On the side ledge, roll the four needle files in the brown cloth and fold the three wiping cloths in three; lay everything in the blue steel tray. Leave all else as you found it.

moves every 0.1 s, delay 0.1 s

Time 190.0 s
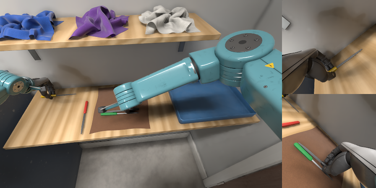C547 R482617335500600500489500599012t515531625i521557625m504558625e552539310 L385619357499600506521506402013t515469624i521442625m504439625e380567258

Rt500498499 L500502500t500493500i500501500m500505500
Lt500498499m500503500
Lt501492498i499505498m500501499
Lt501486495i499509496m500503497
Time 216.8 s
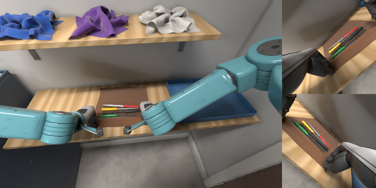C547 R503618320500600502489498599000t513540624i521544623m502546625e571541309 L450618314500600502512502401000t515456624i521450626m505455624e386542275

R500491502 L500491501
R500490502 L500490501
R499490502e500491500 L500490501
R500492501e499492500 L500493501t500501500i500500499m499494501
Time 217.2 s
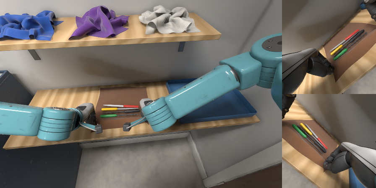C547 R503615321500600502489498599000t513540624i521544623m502546625e572539309 L450615315500600502511502401000t515456624i521450626m505455624e386539275

R500495501 L500495501i500500499
Lt500498499i500502499m499496501
L500499500t502481492i498514494m500503498
Lt502484494i499512495m500503498
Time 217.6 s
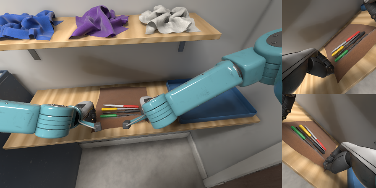C547 R503613321500600502489498599000t513540624i521544623m502546625e572537309 L450613315500600502512502401000t515457624i521448626m504451625e386537274

Lt501494498i500506498m500501500
R500500500 Lt501499499i501503499m500499501
Lm500499501
Lt500499499i499503499m500499500
Lt500497499
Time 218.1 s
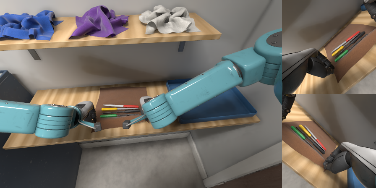C547 R503613321500600502489498599000t513540624i521544623m502546625e572537309 L450613315500600502512502401000t515457624i522448626m504451625e386537274

L501501501t500498499i500502499
L505503502499500500500t500505500i500495500m500492501
L507505503498500500500t500516501i501486501m500487501
L505503503t500521501i500486500m500483501
Li500484500m500486500
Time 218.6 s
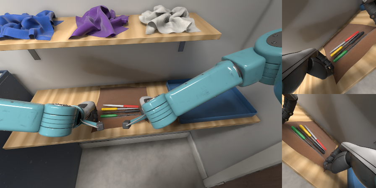C547 R503613321500600502489498599000t513540624i521544623m502546625e572537309 L451614316500600501512501401002t515461624i522444626m504445625e388538276

Lm500489500
L500500500
hold
Li499500500
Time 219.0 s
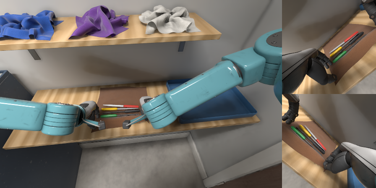C547 R503613321500600502489498599000t513540624i521544623m502546625e572537309 L452614316500600500512500401034t515478624i522428626m504430625e388538276

Lt500499500
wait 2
L500502500i500501500
L500504500
L500506500
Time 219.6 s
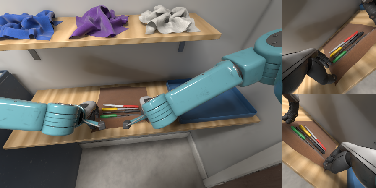C547 R503613321500600502489498599000t513540624i521544623m502546625e572537309 L452614316500600501512500401034t515477624i521428626m504429625e388538276

L500507501
L500508501
L501508500
L501507500
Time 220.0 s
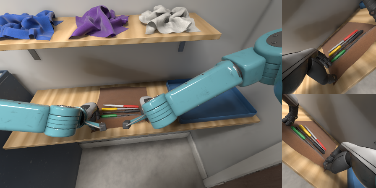C547 R503613321500600502489498599000t513540624i521544623m502546625e572537309 L452617316500600500512500401034t515477624i521429626m504429625e388540277

L500505500
hold
hold
Lt500495500i500506500m500505500
hold
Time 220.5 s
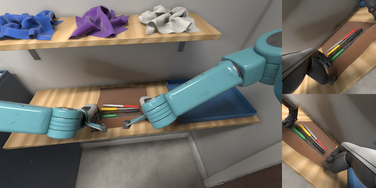C547 R503613321500600502489498599000t513540624i521544623m502546625e572537309 L452619317500600501512501401033t515477624i521430626m504429625e389542277

Li500507500m500505500
Lt500495500i500507500m500505500
Lt500495500i500507500m500505500
Lt500495500i500507499m500505500
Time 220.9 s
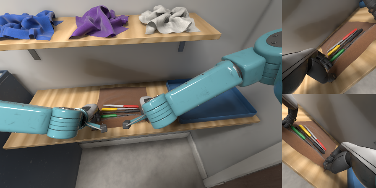C547 R503613321500600502489498599000t513540624i521544623m502546625e572537309 L452619317500600501511501401023t515473625i521436626m504434625e389542277

Lt500495500i500508499m500505500
Lt500495500i500507500m500505500
Lt500495500i500505500m500505500
Lt500494500i500506500m500505500
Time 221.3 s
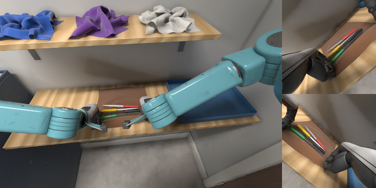C547 R503613321500600502489498599000t513540624i521544623m502546625e572537309 L452619317500600501511501401010t515468625i521444626m504441625e389542277

Lt500494500i500507499m500505500
Lt500493500m500505500
Lt500492499i500505498m500506500
Lt500490499m500506500
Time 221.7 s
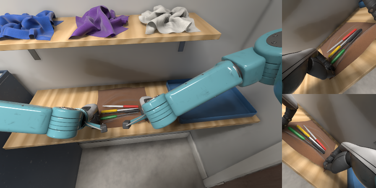C547 R503613321500600502489498599000t513540624i521544623m502546625e572537309 L452619316500600500511500401002t515465626i521450626m504447626e389541277

Lt500489498m500506499
Lt501488496i499503499m501502498
Lt502479492i498510496m501505496
Lt503471487i498516493m501508495
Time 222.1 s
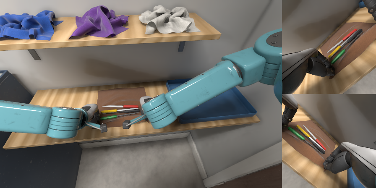C547 R503613321500600502489498599000t513540624i521544623m502546625e572537309 L452619317500600500511500401000t515461626i521452625m504450626e389541277

Lt504471487i498517492m501510495
Lt504471487
hold
hold
